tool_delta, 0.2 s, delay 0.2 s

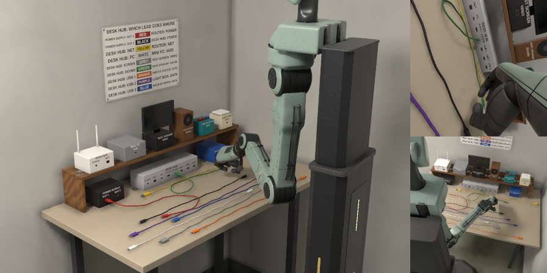R 109 936 2321, 21 82 53, -88 -7 46, 6, tips 22 38 129, 24 75 130, 8 53 90, -14 48 79. Base. Camera 1760, 0 32 95, 100 0 0

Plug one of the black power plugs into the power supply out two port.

R441457545514498520500t500500500i500500500m500500500r500500500 B500500500
